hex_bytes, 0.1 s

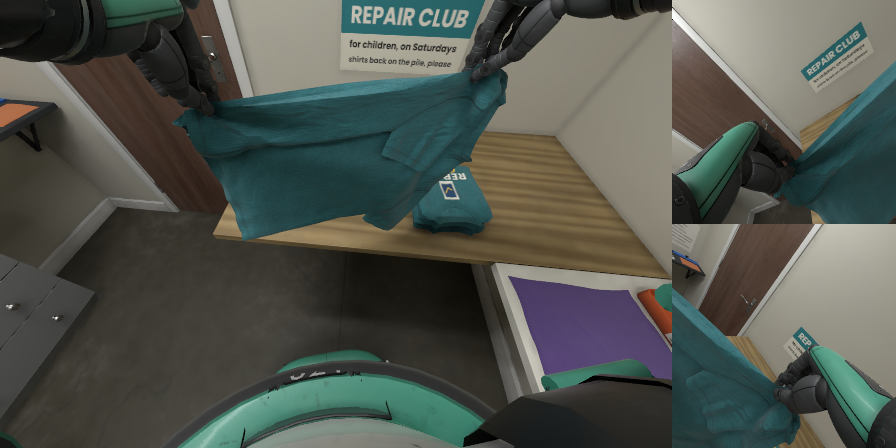R 203 125 369, -17 93 34, -44 -38 82, 0, tips 16 40 124, 21 53 126, 3 50 125, -13 47 121, -28 49 109. L -155 130 279, -2 93 38, 2 38 -93, 0, tips 16 -38 124, 22 -52 126, 3 -48 125, -12 -47 122, -28 -49 109. Base. Head -9 49. Camera 534, 1 81 59, 100 -1 0

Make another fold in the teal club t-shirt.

8067FF83E8077F8825FFF8008008008008008008008008008008008008008008008047FC83D7F47FA7F0FFF800800800800800800800800800800800800800800800800800800800800
